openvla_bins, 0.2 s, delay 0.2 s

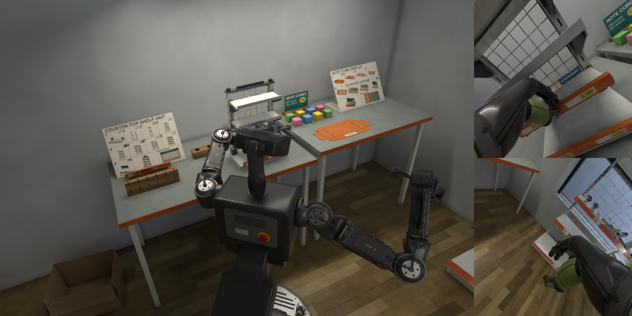R 719 176 1237, 14 81 57, 78 -45 45, 42, tips 15 18 124, 24 75 125, 6 75 125, -10 40 66, -21 39 59. L 141 -116 1842, -11 54 84, 39 80 -46, 7, tips 15 -36 125, 24 -58 125, 7 -57 126, -10 -42 57, -22 -42 51. Base. Camera 1798, -7 -84 -53

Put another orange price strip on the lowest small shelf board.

128 128 128 128 128 128 112 128 128 128 128 128 128 128 128 128 128 128 128 128 128 128 128 131 129 125 129 127 0 128 128 128 128 128 128 128 128 128 128 128 128 128 128 128 128 128 128
